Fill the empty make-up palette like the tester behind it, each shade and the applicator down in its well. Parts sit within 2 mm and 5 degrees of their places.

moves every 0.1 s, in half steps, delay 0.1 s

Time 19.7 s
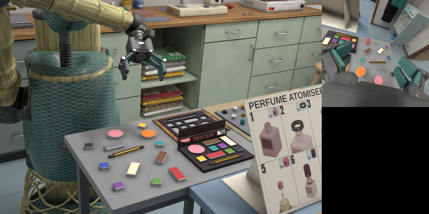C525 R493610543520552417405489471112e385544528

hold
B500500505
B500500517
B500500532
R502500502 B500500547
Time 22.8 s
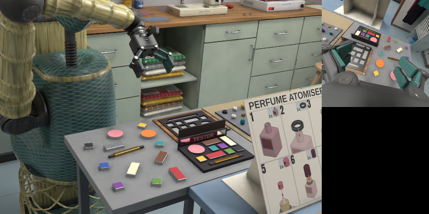C525 R500614562541561432415497447112e412547507

R430530422517524504500e445530428
R431534426517526504500e445534432
R433534434517526504500e448536438
R434534440515524504500e451534442
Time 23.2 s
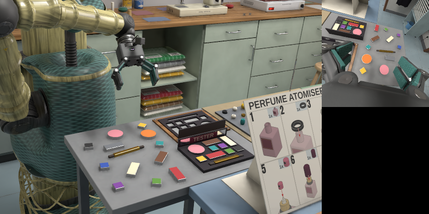C525 R486620546527570434407501463112e400554492

R439532449513520505500e454532451
R449528460511518505500e461528460
R460522469509514505500e470524469
R471516477504510503500e479516478
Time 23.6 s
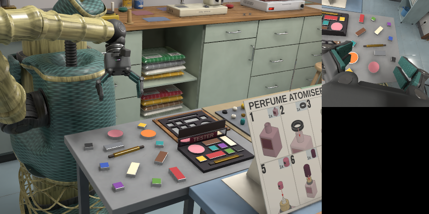C525 R474627536516576437403501476112e390561481

R482510488502506504500
R494504497
hold
hold
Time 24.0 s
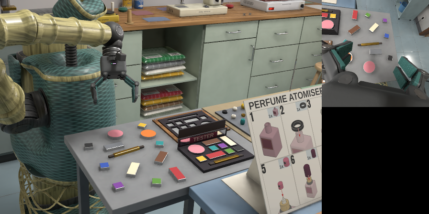C525 R470629533513578438402500479112e387563477

R499504508e497490512
R498510514500500500476e493478525
R498528514e492470533
R499548508500500500460e498472532
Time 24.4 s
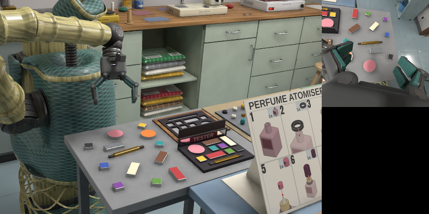C525 R470630535513578438402500480104e386561480

R500564504500500500469e514486518
R500568504e529500503
R500562502e534508496
R500550502e530508494
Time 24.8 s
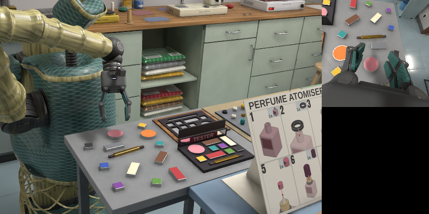C525 R470644536512577438402500480064e389558484

R500536502
R500522500
R500510500
hold
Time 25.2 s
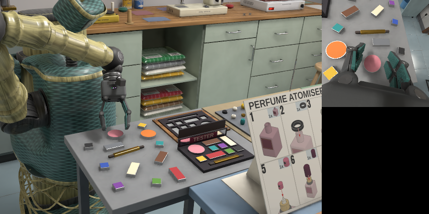C525 R470651536513578438402500480064e394559484

hold
hold
R500506500
R500514500500498500495
R500514500
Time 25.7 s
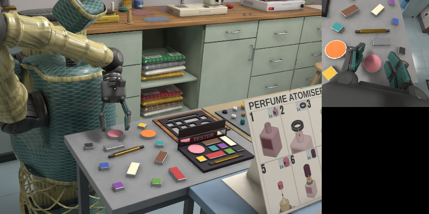C525 R470652536513578438402500479064e395559484

R500508500
R500504500
hold
hold
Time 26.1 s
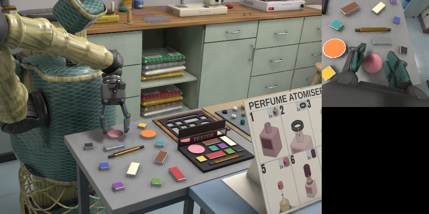C525 R470654536513578438402500479059e396559483

R500500500500500500493
hold
hold
hold
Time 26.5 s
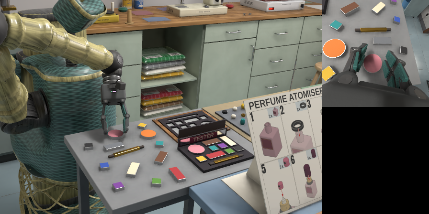C525 R470654536513578438402500479053e396560483

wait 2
R500488502
R504476503
R525466509498496502500e507494507
R550466516496492502500e534494512
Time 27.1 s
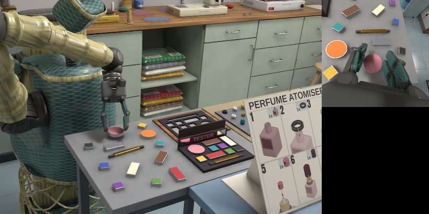C525 R470650536513578438402500479053e394559484

R580478525496490502500e561494523
R596488531498490500500e581496532
R605496534498490500500e591500535
R607498533496490500500e591502537
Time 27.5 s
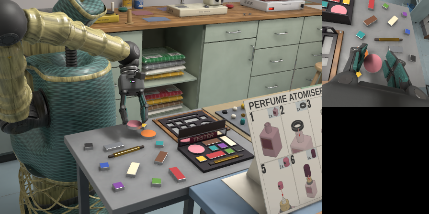C525 R488646542516577438404497472053e406558488

R607500533496490500500e589506539
R607500533498490500500e583510538
R607500533498490500500e581512540
R607500533498490498500e578514541
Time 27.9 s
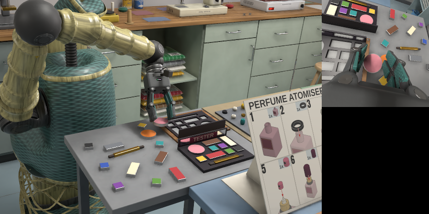C525 R511646549519576438406495466053e425559497

R607500533496490498500e576516543
R607500533496490498500
R603500534498490500500
R596500531498488500500
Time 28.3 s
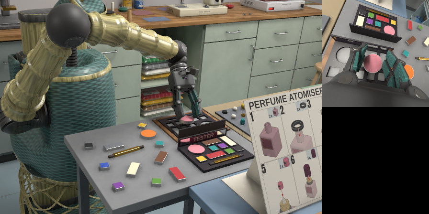C525 R534646556523574437409494460053e442562506

R582502524498488498500
R565506520498490498500
R540510513498492498500
R521512508498494498500
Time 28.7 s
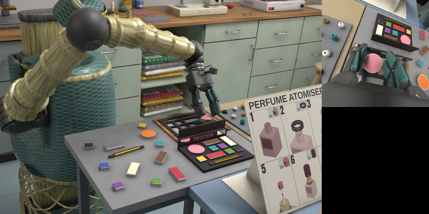C525 R550647561526574438412493454053e453566514

R508508503
hold
hold
hold
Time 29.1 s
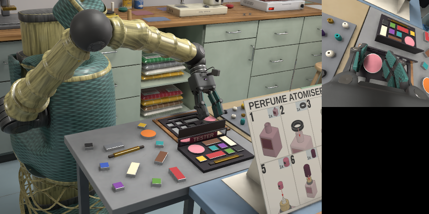C525 R551649562528573438412493452053e456567516

R498504500500498500500
R498510500
R498512498502498500500
R500510500
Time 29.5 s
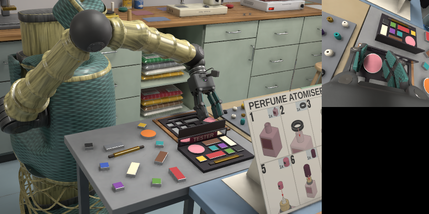C525 R551650562529573438413493451053e456567515

R500506500
R500506502
R500504502
R500504502502500502500
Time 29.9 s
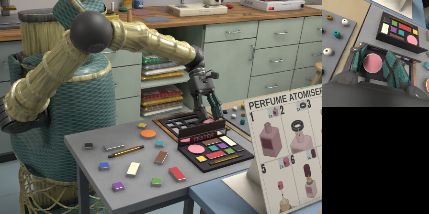C525 R551651562529574439413494451053e456568514

R500506500510500499500
R500508496515500494500
R497504494513500494500
hold
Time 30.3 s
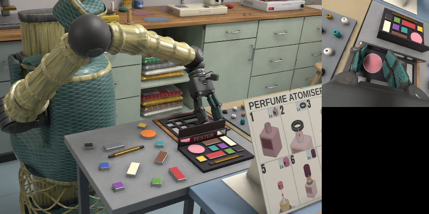C525 R551653561531577444413499451053e455570511

hold
hold
R500500500500500500507
hold
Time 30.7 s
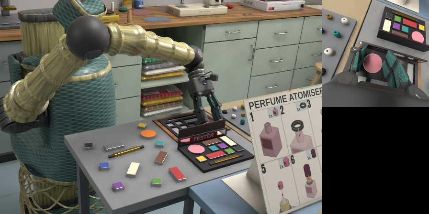C525 R551653561531578446413500451053e455570509

hold
hold
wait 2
R500488500
R496476498500502500497
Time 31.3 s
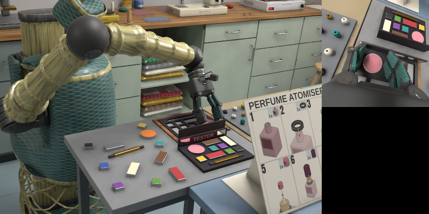C525 R551653561531578446413500451060e455570509

R472476487502504502500e477494479
R444484473506506503496
R422490459509506505500
R408494455507506505500
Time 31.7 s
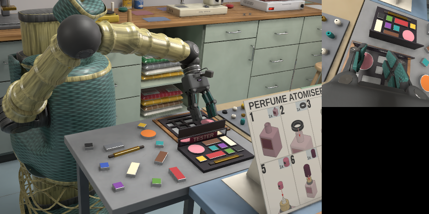C525 R543648557528580447412500453054e449569504

R402498454507506505500
R399500452507508505495e420498437
R397502452509508505500e418504436
R399502452509508505497e412504438
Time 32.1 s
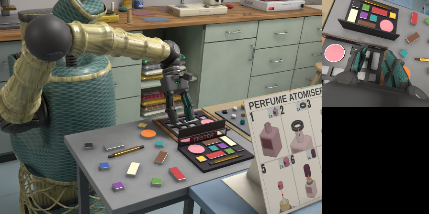C525 R522648547524583450410500457049e433567491

R397500452507508505500e408506443
R397500452507508505500e405510445
R399502452507508505500e401514448
R399502452509506505495e395518450
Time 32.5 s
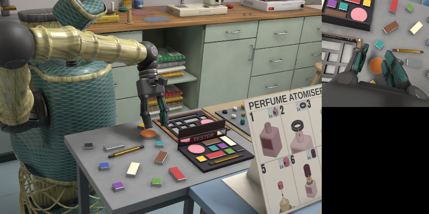C525 R501648537519586454407500462046e413569478

R399500452509506505500e390522453
R397500452509508505497e386526457
R397502452507508505500e385532462
R397502452507508505500e379536464
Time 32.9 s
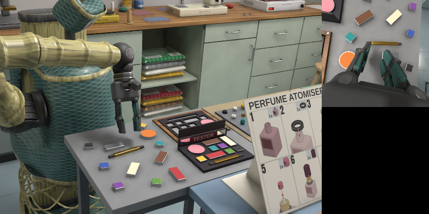C525 R479648527515590458406500466038e389573468

R402502454509508505500e380540470
R410504457509506505500e384544478
R423506463509506505500e401542484
R440508469506508503497e422538487
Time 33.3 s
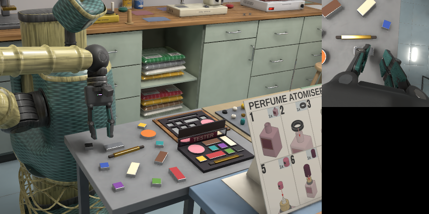C525 R459649517511592463404500471038e363582461

R461512481504506503500
R481514490504504503500
R494510497
R500504500
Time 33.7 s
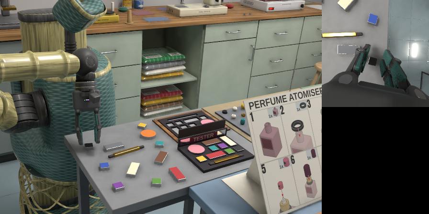C525 R451651513508594467403499474036e351589459

hold
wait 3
R500508502
R502514502500500498496
R502514502
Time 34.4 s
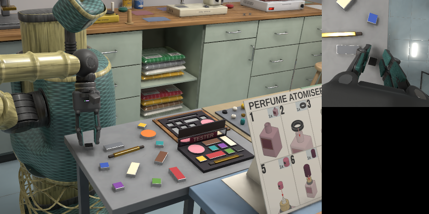C525 R451652513508594467403499475035e352589459

R500510500
hold
hold
R500500502500500500493
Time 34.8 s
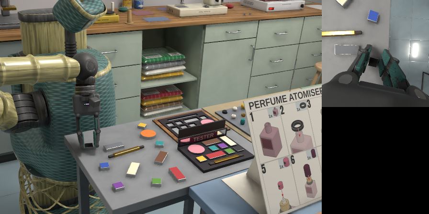C525 R452654513509594466403500474031e352590459

hold
hold
hold
R500488500
